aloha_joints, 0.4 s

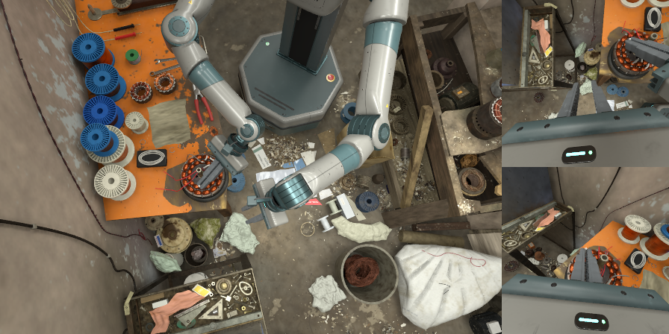R joints 84 -2 -100 72 -148 85 -79, 817 54 845, 78 -24 -58, -30 -95 0, 4. L joints 67 27 -40 70 -120 90 -14, 827 235 880, 35 -29 -89, -64 -77 0, 30. Torso joints 597. Camera 892 283 1897, -19 -12 -97, -52 85 0
[1.172, 0.472, -0.694, 1.217, -2.087, 1.565, -0.238, 0.24, 1.470, -0.030, -1.746, 1.261, -2.575, 1.487, -1.387, 0.03, 0.597]

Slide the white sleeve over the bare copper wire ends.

[1.174, 0.470, -0.695, 1.213, -2.087, 1.565, -0.239, 0.24, 1.455, -0.032, -1.750, 1.244, -2.567, 1.469, -1.391, 0.00, 0.596]
